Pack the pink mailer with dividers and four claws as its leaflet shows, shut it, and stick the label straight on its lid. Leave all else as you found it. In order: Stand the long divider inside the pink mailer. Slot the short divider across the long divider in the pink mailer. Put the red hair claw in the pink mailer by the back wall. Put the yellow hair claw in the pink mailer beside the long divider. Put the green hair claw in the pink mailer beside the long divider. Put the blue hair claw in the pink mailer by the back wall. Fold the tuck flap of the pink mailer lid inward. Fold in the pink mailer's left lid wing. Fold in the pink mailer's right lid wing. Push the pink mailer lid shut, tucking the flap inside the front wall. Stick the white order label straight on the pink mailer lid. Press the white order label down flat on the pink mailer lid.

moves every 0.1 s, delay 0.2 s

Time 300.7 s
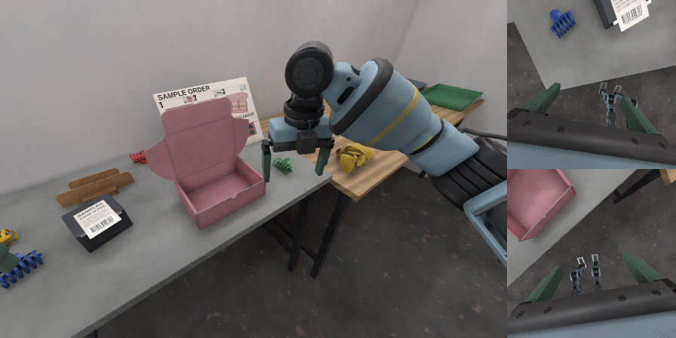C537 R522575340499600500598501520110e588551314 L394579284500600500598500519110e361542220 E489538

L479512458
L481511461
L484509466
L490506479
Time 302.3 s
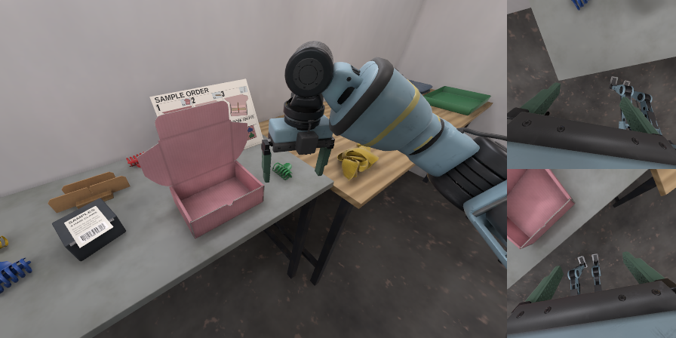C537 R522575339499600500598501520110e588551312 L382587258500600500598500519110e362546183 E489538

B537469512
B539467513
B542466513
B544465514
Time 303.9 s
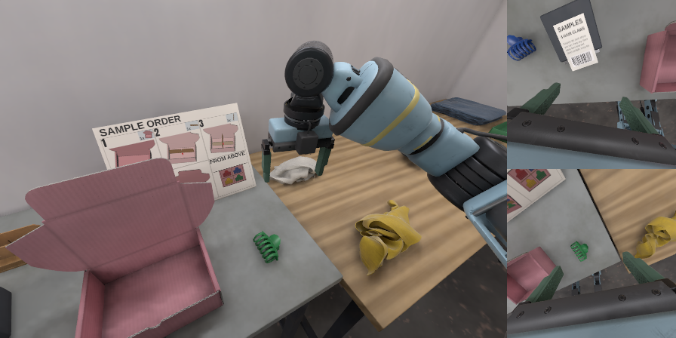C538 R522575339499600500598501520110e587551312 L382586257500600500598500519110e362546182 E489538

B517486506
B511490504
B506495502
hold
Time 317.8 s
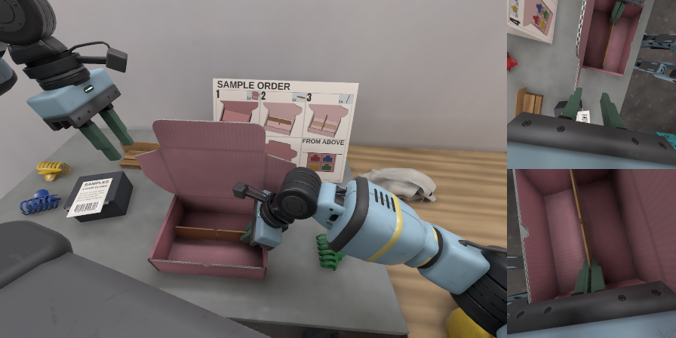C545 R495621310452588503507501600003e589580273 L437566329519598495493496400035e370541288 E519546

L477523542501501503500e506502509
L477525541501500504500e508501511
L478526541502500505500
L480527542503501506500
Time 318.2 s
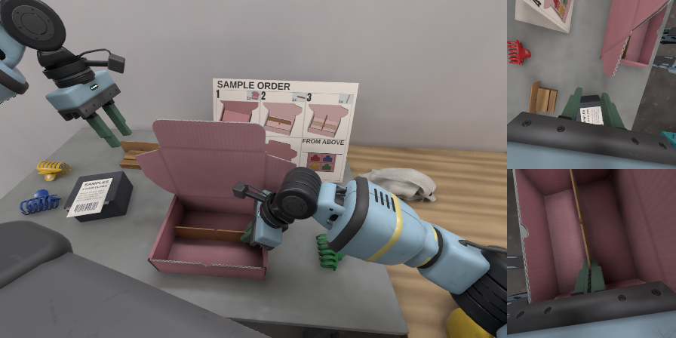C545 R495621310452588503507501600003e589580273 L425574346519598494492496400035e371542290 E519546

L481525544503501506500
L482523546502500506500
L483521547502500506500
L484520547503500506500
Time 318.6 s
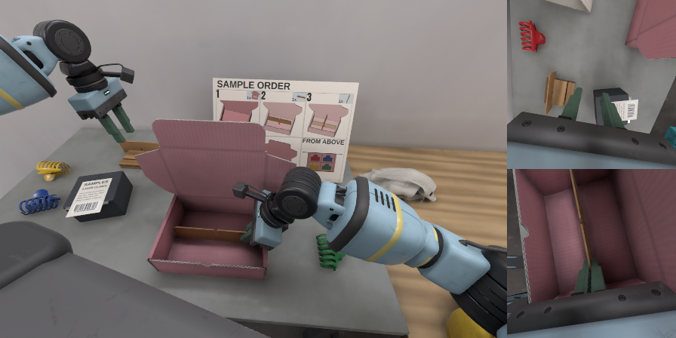C545 R495621310452588503507501600003e589580273 L415585364512599496491497400035e377544297 E519546

L486521545503500506500
L489523541502501505500
L493526531501501504500
L496527520501500503500
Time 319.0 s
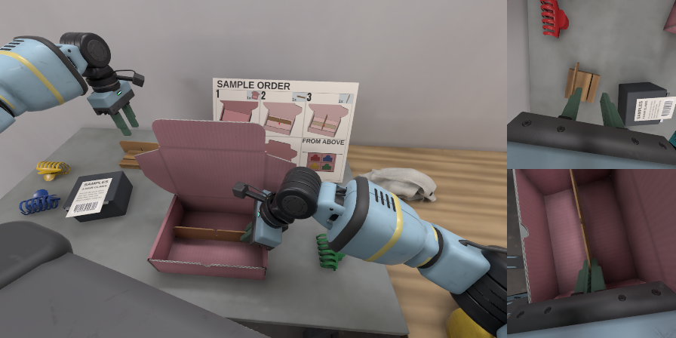C545 R495621310452588503507501600003e589580273 L407594383504600499492499400035e389546309 E519546

L499519511
hold
hold
hold
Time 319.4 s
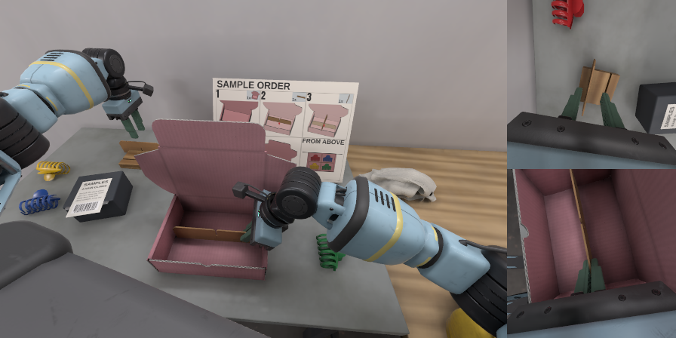C545 R494621310452588503507501600003e589580272 L404604392500600499491499400035e401549316 E519546

L500511502
L500523504501500500500
L501529504
L500529503
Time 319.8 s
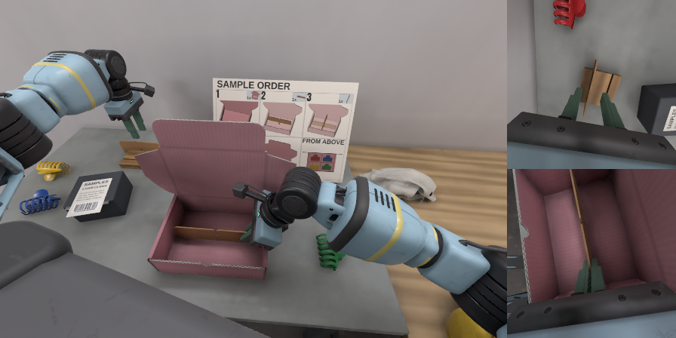C545 R495621310452588503507500600003e589580273 L404606393500600500491500400035e402550316 E519546

L500528501e507509502
L500524500
L501513501
hold
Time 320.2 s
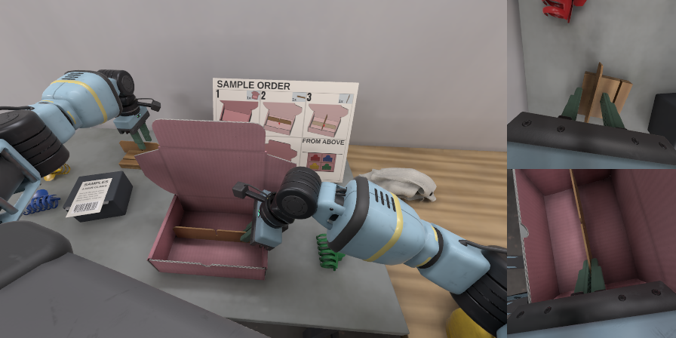C545 R495621310452588503507501600003e589580272 L404618394500600500491500400035e405555317 E519546

L500500500
L499500500500500501465
hold
hold
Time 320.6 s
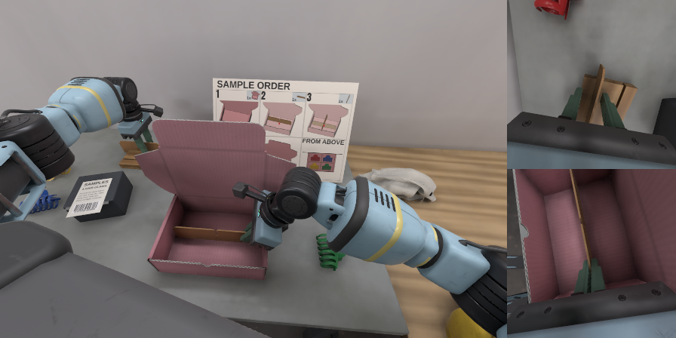C545 R494621310452588503507501600003e589580273 L404622394500600500491500400035e406556318 E519546

hold
L500500500
hold
hold
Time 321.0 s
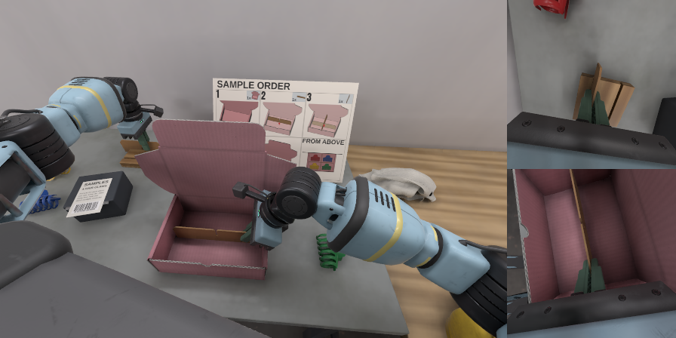C545 R495621310452588503507501600003e589580273 L404622394499600500491500400002e406556318 E519546

hold
L500486500
L500472500
L500463500
L500461497500499500500
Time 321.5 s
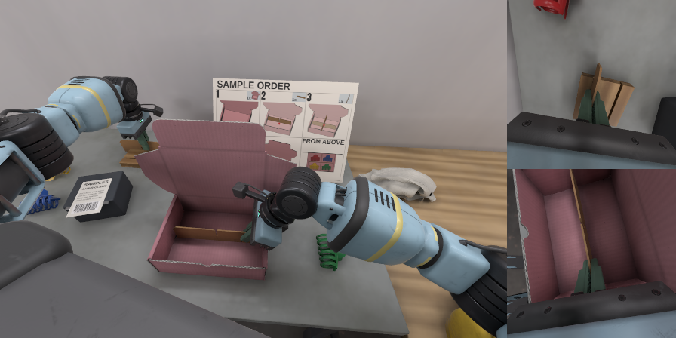C545 R495621310452588503507501600003e589580272 L404620394499600500491500400002e405555317 E519546

L499460488500495499500
L497464478500490499500
L495475467500486500500e458489474
L495486459499484500500
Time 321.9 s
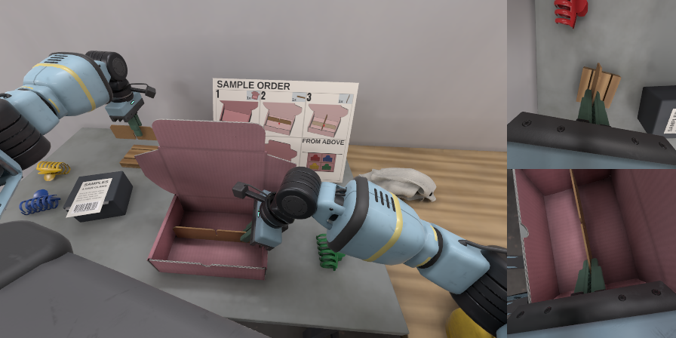C545 R494621310452588503507501600003e589580273 L404603392499600501494501400002e398549315 E519546

L495495453499483499500
L495498449499483499500
L495499446499482499500
L494500446499482499500
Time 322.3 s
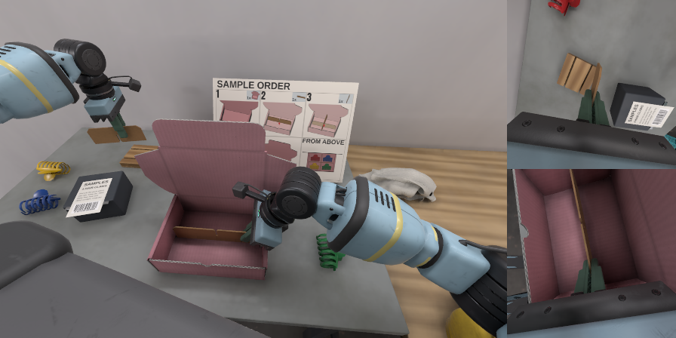C545 R495621310452588503507501600003e589580273 L402595375499600501517501401002e380546301 E519546

L494500446499482499500
L495500446499482499500
L498500446499481499500
L503500446499480499500
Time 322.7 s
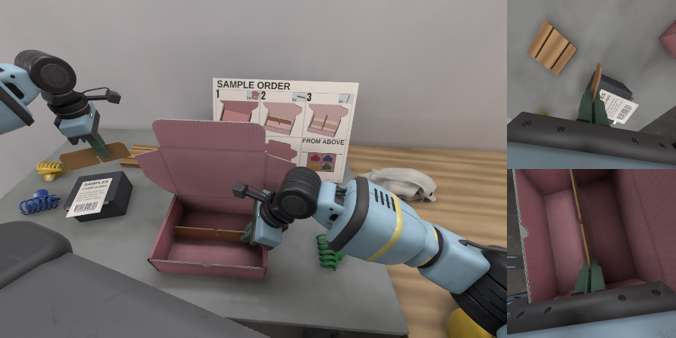C545 R495621310452588503507501600003e589580273 L400595352499600501542501409002e366545283 E519546

L513501449499481499500
L525501455499482499500
L537501464499482499500e499503498
L546501473499481500500
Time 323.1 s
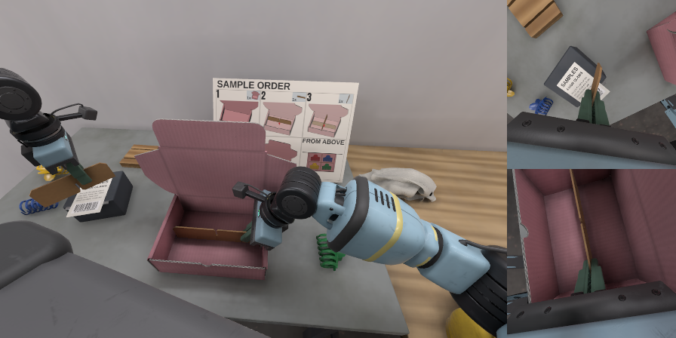C545 R495621310452588503507500600003e589580273 L402594329500600501566501425002e359543265 E519546

L551500480499481500500
L553501484499482499500
L554500486499482499500
L554500487499482499500
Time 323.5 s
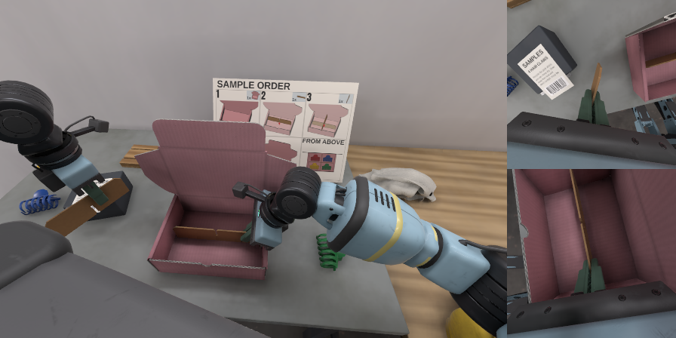C545 R495621310452588503507501600003e589580273 L420594316499600501584501446002e360544269 E519546

L553501487500482499500
L553501487500482499500e535502548
L553502491500482499500e542501548
L551504498499482499500e545503544
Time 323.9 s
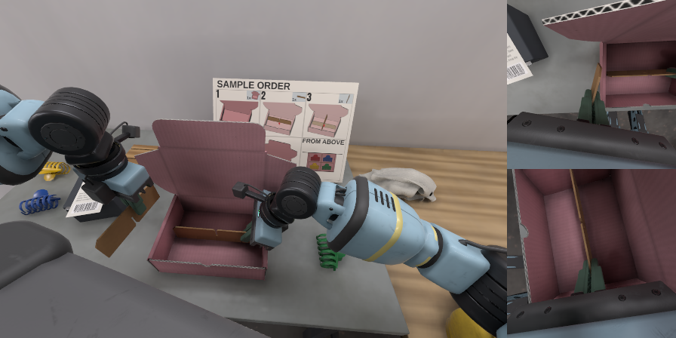C545 R495621310452588503507501600003e589580273 L444594311500600500595501470002e370546289 E519546

L546508505499487499500e543505536
L540510511500494500500
L534511514
L528512516
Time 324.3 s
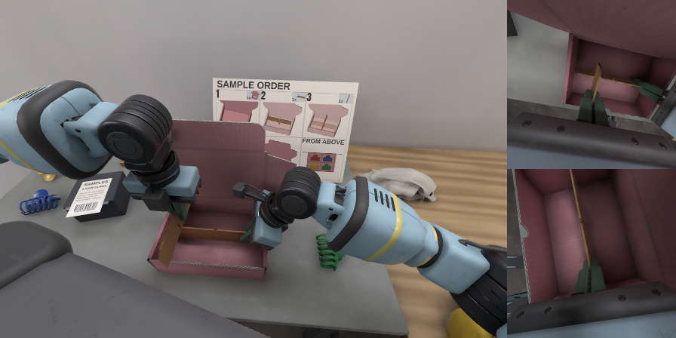C545 R494621310452588503507501600003e589580273 L465596310500600500600500493002e388547308 E519546

L518508513
L507503506
L501501501
hold
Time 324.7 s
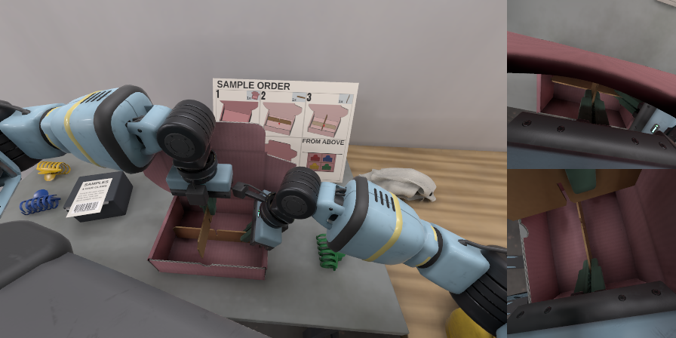C545 R494621310452588503507501600003e589580273 L477601316500600500600500495002e401550316 E519546

hold
L501504501
L502511501500501500500
L502516501500502500500
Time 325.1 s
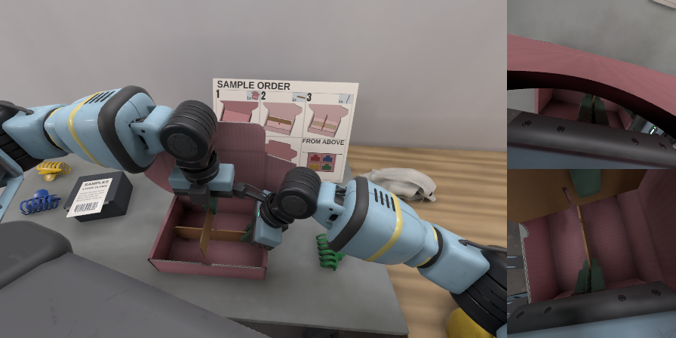C545 R495621310452588503507501600003e589580273 L478601316500600500600500495002e401550316 E519546

L501518502
L501518501500501500500
L501517500
L500517500
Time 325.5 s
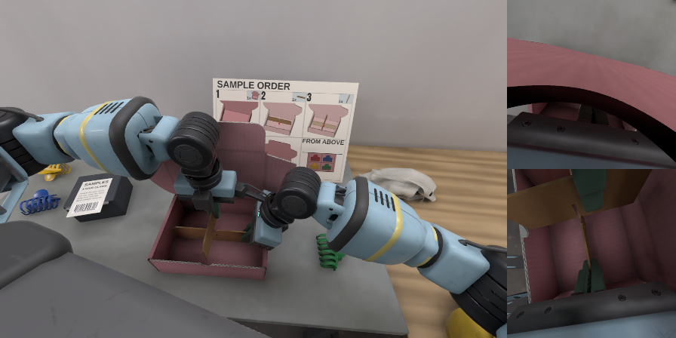C545 R495621310452588503507501600003e589580273 L478607317500600500600500493002e401553316 E519546

L500516501
L499515500
L499513500501500500500
L499509500e500500500
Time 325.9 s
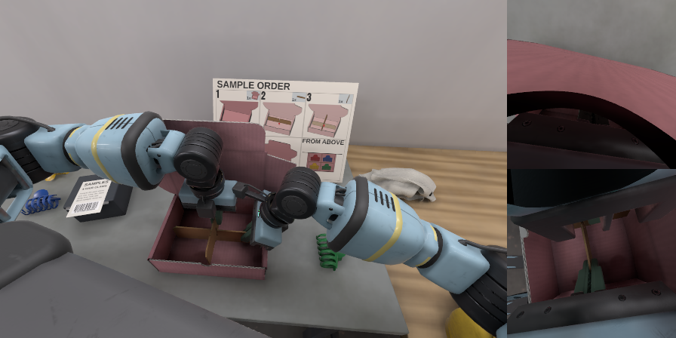C545 R495621310452588503507501600003e589580273 L479614317500600500600500492002e402557316 E519546

hold
hold
L499501501
R500501501 L499505502
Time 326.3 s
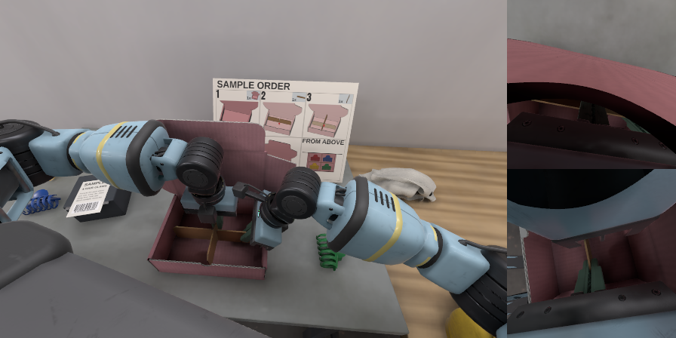C545 R494621310452588503507501600003e589580273 L479618316500600501600500492002e402558315 E519546

L499510502
R500501501 L500513502
R500501501500499499523 L500513502500500500523
hold
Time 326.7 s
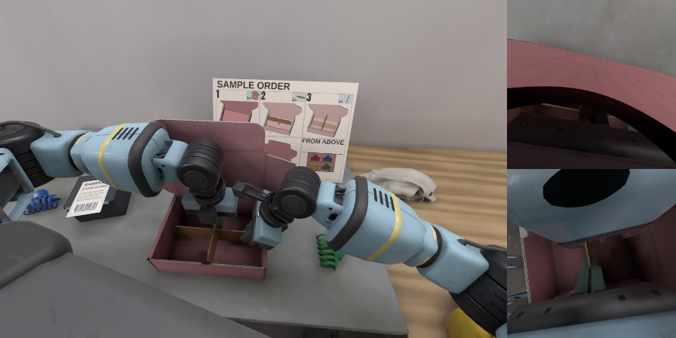C545 R494621310452588503507501600003e589580273 L478620317500600500600500492002e402558315 E519546

R500500501 L499503501
hold
hold
hold
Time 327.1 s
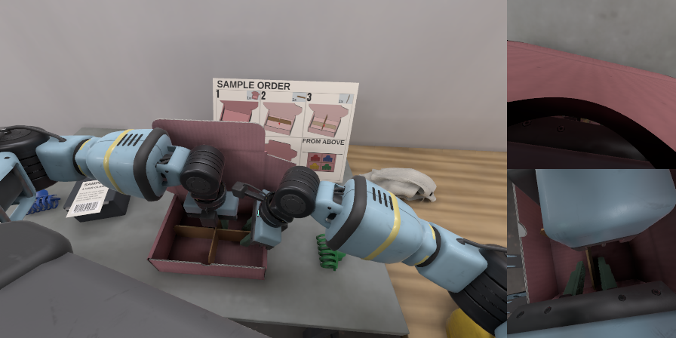C545 R495621310453588502506501600026e589580273 L478623317500600500600500492025e402560315 E519546

R500488500 L501487500
R500475500 L501473500
R500466500 L500464499
R500464498 L498461499
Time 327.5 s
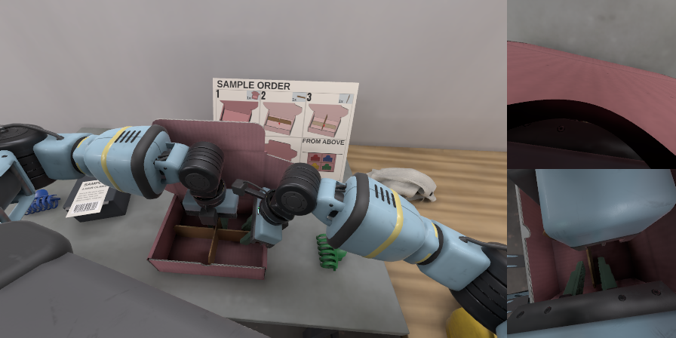C545 R495617310453588503506500600026e589579273 L479620317500600501600500492025e402559315 E519546

R504463491500500497500 L493459498
R511465483500501494500 L485459497499502500500e487478495
R525471480499501490500 L473464495499506499500e473479486
R538477481499500487500 L461470495499510499500
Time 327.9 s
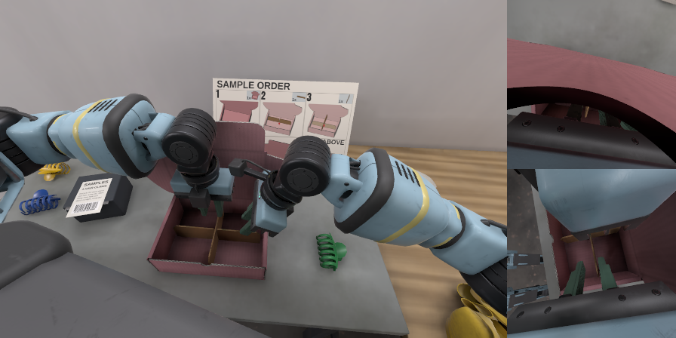C545 R496602308456590503506500600026e589571276 L476602317500600501600500492025e400552315 E519546

R545480483499500487500e524473494 L454477496498515499500
R547482484498500488500 L451482498499519499540
R548482484498500488500 L450487503499522498540
R547483483498500488500 L450490508499525498540
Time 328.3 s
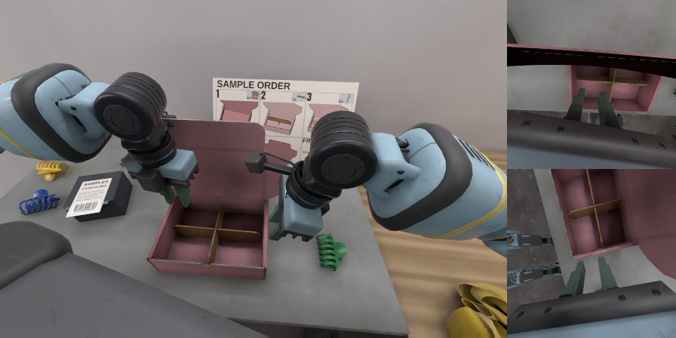C545 R513592300472596503507499600026e597561276 L459590315502600499597497474026e385545305 E519546

R547482484499500488500e525477485 L452493516500529497540
R547483485499499488500e526467482 L456495524501533497540
R542485486498500490500e524466481 L463498533502536498529
R534487489498500492500e519469483 L471501540503539498500
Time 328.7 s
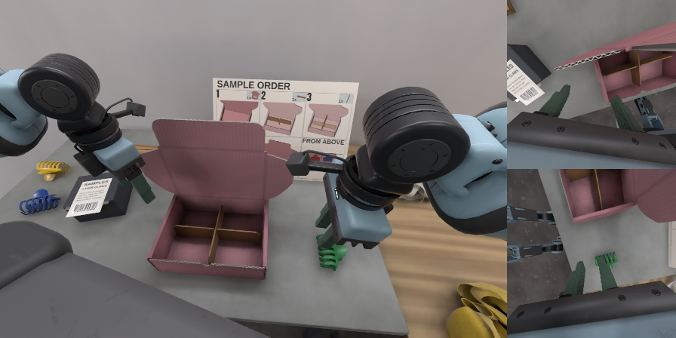C545 R533584294489599502507499600026e609551270 L438586319506600497579493439084e369544287 E519546

R520493494499500495500e511480489 L479504546504541498500
R507497498 L487505551506542499500
L495506553508543500500
L502507552509543501500
